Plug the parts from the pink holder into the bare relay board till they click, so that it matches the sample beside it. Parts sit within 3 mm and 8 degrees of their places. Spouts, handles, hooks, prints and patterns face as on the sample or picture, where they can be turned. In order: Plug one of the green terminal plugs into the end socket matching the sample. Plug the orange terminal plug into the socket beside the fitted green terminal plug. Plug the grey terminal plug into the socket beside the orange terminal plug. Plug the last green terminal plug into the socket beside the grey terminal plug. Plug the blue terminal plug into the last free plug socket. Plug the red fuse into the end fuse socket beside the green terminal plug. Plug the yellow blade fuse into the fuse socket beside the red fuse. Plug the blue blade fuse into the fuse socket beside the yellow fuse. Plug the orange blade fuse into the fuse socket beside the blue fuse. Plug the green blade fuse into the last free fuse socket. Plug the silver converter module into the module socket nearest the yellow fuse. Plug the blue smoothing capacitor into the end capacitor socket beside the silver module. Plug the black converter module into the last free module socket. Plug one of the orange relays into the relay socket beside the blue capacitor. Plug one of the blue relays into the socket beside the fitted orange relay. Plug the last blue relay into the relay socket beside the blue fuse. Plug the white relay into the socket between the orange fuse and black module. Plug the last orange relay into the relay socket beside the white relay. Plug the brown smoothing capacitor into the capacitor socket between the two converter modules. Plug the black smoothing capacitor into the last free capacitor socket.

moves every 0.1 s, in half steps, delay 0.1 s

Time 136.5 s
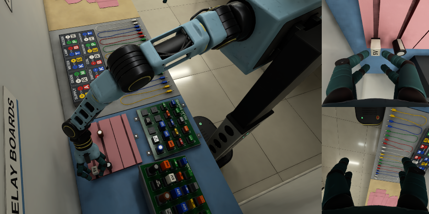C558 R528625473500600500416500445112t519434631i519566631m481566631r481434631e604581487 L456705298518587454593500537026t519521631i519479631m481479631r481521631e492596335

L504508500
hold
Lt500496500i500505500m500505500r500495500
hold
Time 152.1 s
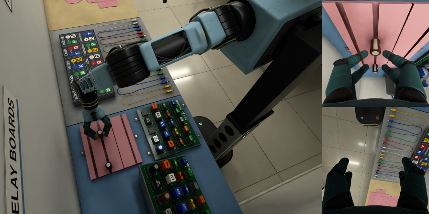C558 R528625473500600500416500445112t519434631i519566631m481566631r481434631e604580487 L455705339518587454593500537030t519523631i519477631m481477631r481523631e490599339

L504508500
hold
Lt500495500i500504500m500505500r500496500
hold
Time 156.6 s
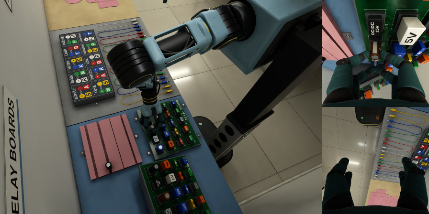C558 R529625473500600500416500445112t519434631i519566631m481566631r481434631e603581487 L512704346517586452593502536018t519516630i519482630m481496626r481506627e493591334

L502500499t500493498i500511496m500507497r500493497
L502496499t500501500i500499500m500499500r500501500
L502482499t500503500i500497500m500497500r500503500
L498464495t500505500i500495500m500495500r500505500
L477452473t500506500i500494500m500488502r500511502
L453450449t500506500i500497500m500487503r500512503
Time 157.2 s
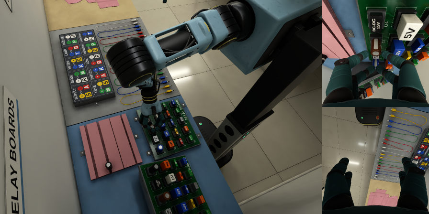C558 R528625473500600500416500445112t519434631i519566631m481566631r481434631e603581487 L511700346517586452593502536027t519521630i519478631m481492627r481510627e493589333

L429462424t500502500i500500501m500488503r500510503e527434473
L415474411r500507502
L408488405i500501500m500495501
L407494403502500499500t500499501m500497501r500503501
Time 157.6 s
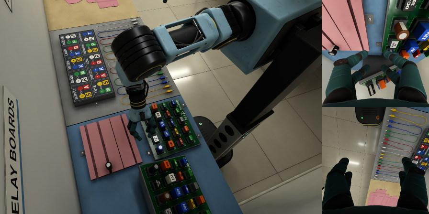C558 R529625473500600500416500445112t519434631i519566631m481566631r481434631e603581487 L499694333517586452593502536032t519524630i519476631m481479630r481521630e497578329

L407500403
L408506405
L408512405
L412520410501500502500
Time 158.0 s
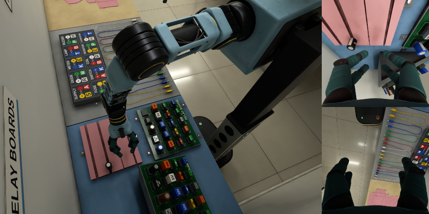C558 R529625473500600500416500445112t519434631i519566631m481566631r481434631e604581487 L482694316518586453593500536030t519523631i519477631m481477631r481523631e498575328

L429530429
L450538450
L475530474
hold
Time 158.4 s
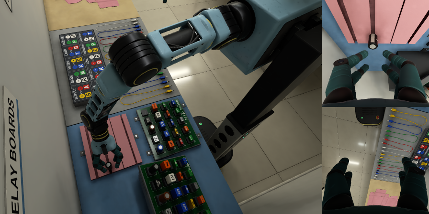C558 R528625473500600500416500445112t519434631i519566631m481566631r481434631e604581487 L470700304518587453593500537030t519523631i519477631m481477631r481523631e496583330

hold
hold
L504498498500500500500
hold
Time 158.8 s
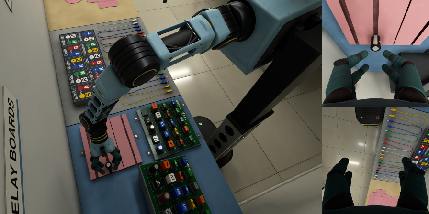C558 R529625473500600500416500445112t519434631i519566631m481566631r481434631e604581487 L469701303517587453593501536030t519523631i519477631m481477631r481523631e495585331

hold
L503512501
L503522501
L503528501
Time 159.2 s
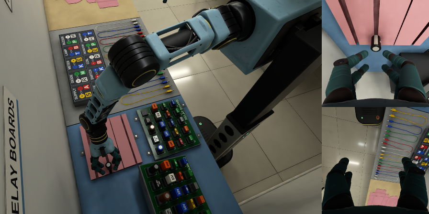C558 R529625473500600500416500445112t519434631i519566631m481566631r481434631e604581487 L469702303518587453593500536030t519523631i519477631m481477631r481523631e495585331

L503524501
L503516501
L502508499
hold
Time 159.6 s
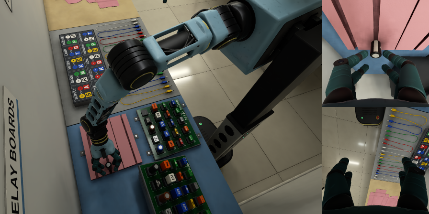C558 R528625473500600500416500445112t519434631i519566631m481566631r481434631e604581487 L469706303518587453593500536030t519523631i519477631m481477631r481523631e494590332

Lt500495500i500504500m500505500r500495500
hold
L504494500i500504500
L504486500t500495499i500506499m500506499r500494499
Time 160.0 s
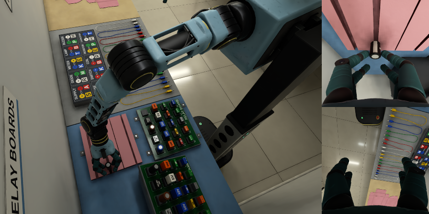C558 R529625473500600500416500445112t519434631i519566631m481566631r481434631e604581487 L469707303518587453593501536024t519519631i519480631m481480631r481520631e494590332

L506478504t500489496i500516495m500515495r500484494
L514470522t500483493i500524490m500523490r500477489
L526466548t500488495i500518493m500513494r500486494
L541470578t500493498i500513496m500501500r500499500
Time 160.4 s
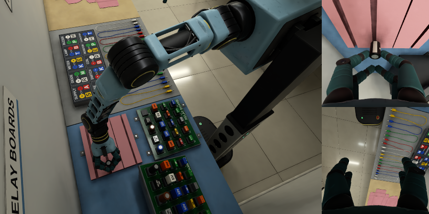C558 R528625473500600500416500445112t519434631i519566631m481566631r481434631e604581487 L470703306518587453593501536019t519517630i519481631m481494627r481506626e494587331

L550476598t500496499i500509497m500496502r500504502
L555482609t500497499i500507498m500494502r500506502e506492493
L556484613t500498499i500505498m500493502r500507502
L559488614i500503499m500494502r500506502
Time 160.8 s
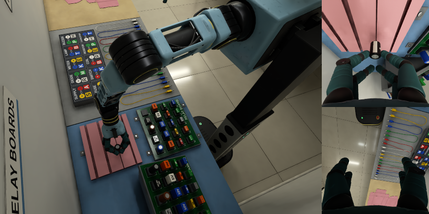C558 R529625474500600500416500445112t519434631i519566631m481566631r481434631e604581487 L478699322517587453593501536021t519518631i519481631m481490628r481510628e496582330

L559490614500500500500t500498500i500502499m500495502r500505502
L559492614t500496499i500506498m500499500r500500501
L559492614t500491497i500515495m500509496r500491496
L559494614t500479490i500531484m500526485r500474485
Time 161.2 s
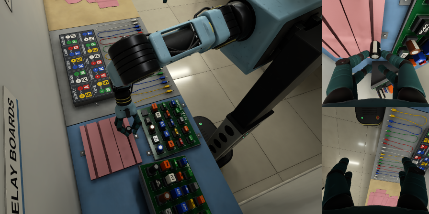C558 R529625473500600500416500445112t519434631i519566631m481566631r481434631e604580487 L488697343517587453593501536021t519518631i519481631m481485630r481514630e495584331

L559494614501498502500t499469482i500544469m500538472r500463471
L557498610t499468481i500545466r500468474
L554504603i500546466m500531476r500469476
L543516573500500500500i500546465m500531475r500469475
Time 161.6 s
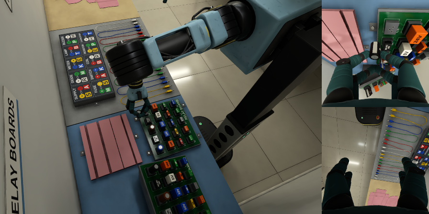C558 R529625473500600500416500445112t519434631i519566631m481566631r481434631e604580487 L498697363516587453593502537017t518516629i519482630m481495625r481504625e492592335

L531524541t501469482
L517520514
L510512502
hold
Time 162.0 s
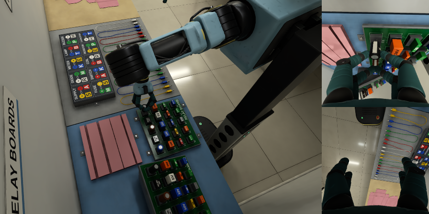C558 R529625474500600500416500445112t519434631i519566631m481566631r481434631e604580487 L503700370516586453593502536017t519516629i519482630m481495626r481504626e490600341

Lt499470483i500545466m500530476r500470476
L502498499
hold
hold
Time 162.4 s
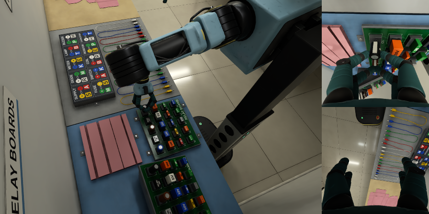C558 R529625473500600500416500445112t519434631i519566631m481566631r481434631e604580487 L503700370517587453593502537017t518516629i519482630m481495626r481504626e490600341

hold
hold
L502498499
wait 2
L504500498500500504500
L505504498501498508500
L507506495t501471484i499545466m500530477
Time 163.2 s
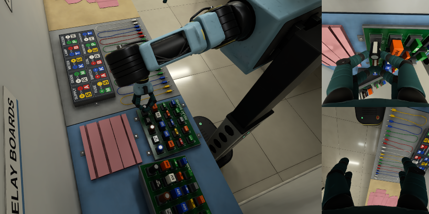C558 R529625473500600500416500445112t519434631i519566631m481566631r481434631e604580487 L503700370516587453593503537017t518516629i519482630m481495626r481504626e490600341

L507506495
L505508496
L503510497
L501512497
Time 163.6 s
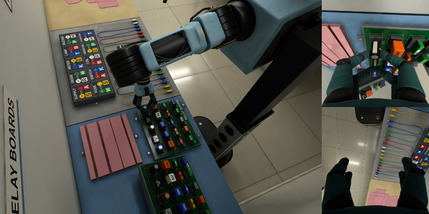C558 R529625473500600500416500445112t519434631i519566631m481566631r481434631e604580487 L503702369514587453593505537017t519516629i519482630m481495626r481504626e490600340

L499514498
L498518496
L498518496t500470484i499545465m500531476
L500514496
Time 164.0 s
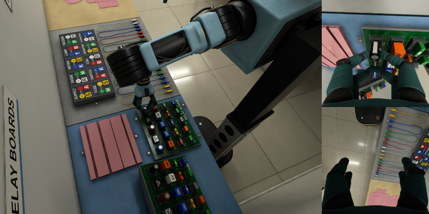C558 R529625473500600500416500445112t519434631i519566631m481566631r481434631e603580487 L503703369514588454593505537017t519516630i519482630m481495626r481504626e490601341

L500508496
L501504497
L502500499
L502498499
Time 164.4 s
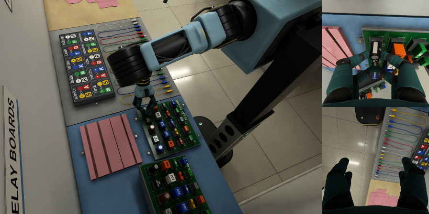C558 R529625474500600500416500445112t519434631i519566631m481566631r481434631e603580487 L503704369514588454593505537017t518516630i519482630m481495626r481504626e490601341

Li499545466m500530476
hold
Lt500471484i499544467m500530477r500471477
hold
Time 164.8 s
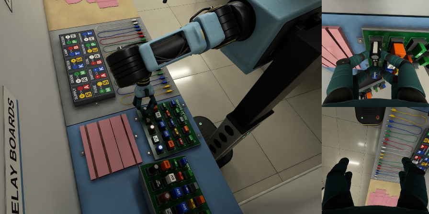C558 R529625473500600500416500445112t519434631i519566631m481566631r481434631e603580487 L503704369514588454593505537017t518516630i519483630m481495626r481504626e490601341

Lt500477489i499536478m500523484r500477484
Lt500492498i500514495m500509496r500492496
L502494499t500501500i500499500m500499500r500501500
L504480498t500503500i500497500m500497500r500503500
L503462501t500504500i500496500m500496500r500504500
L501432513
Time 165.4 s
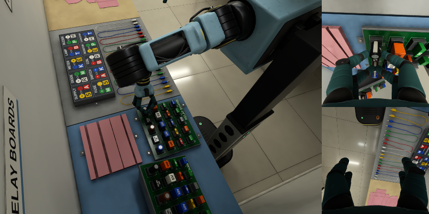C558 R528625473500600500416500445112t519434631i519566631m481566631r481434631e603580487 L503703369514587454593505537023t518519630i519480631m481493627r481507627e490601341

L499408527t500505500i500495500m500491501r500509501
L499390538t500517501i500483501m500477504r500524504
L498386545i500485500m500475504r500525504
L498400540m500480503r500521503
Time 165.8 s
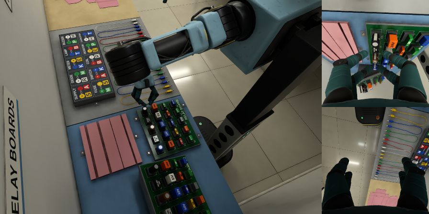C558 R529625473500600500416500445112t519434631i519566631m481566631r481434631e604580487 L503689373514588454593505537037t518526631i519473631m481483628r481516628e490594338

L499422531t500505500i500495500m500488501r500512501
L499454518
L501478508r500503500
Li500499500m500498500r500502500
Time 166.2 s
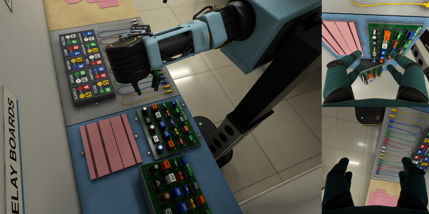C558 R529625473500600500416500445112t519434631i519566631m481566631r481434631e603580487 L502674379514588454593505537060t518538631i519462631m481463631r481536631e491590337

hold
hold
hold
hold
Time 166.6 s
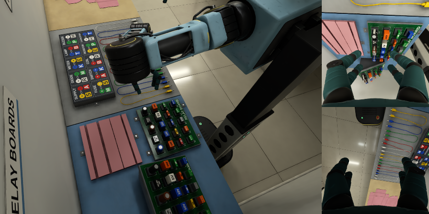C558 R529625473500600500416500445112t519434631i519566631m481566631r481434631e603580487 L502673379514587454593505537061t518538631i519462631m481462631r481538631e491590337

hold
hold
hold
hold
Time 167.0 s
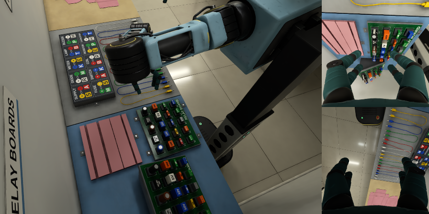C558 R529625473500600500416500445112t519434631i519566631m481566631r481434631e604580487 L502674379514587453593505537061t518538631i519461631m481462631r481538631e491591337

done
